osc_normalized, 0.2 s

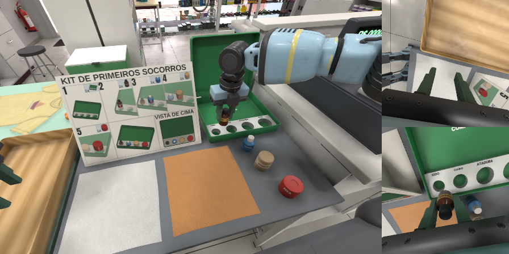R 589 -251 916, -1 0 -100, -2 -100 1, 33. L 428 298 980, 0 0 -100, 100 1 0, 40. Base. Head -15 45. Camera 197 -21 1302, 68 -18 -71, -26 -97 0

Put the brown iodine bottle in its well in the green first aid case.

[0.064, 0.099, -0.128, 0.000, 0.000, 0.000, 0.51, 0.000, 0.000, 0.000, 0.000, 0.000, 0.000, 0.27, 0.000, 0.000, 0.000, 0.000, 0.000]
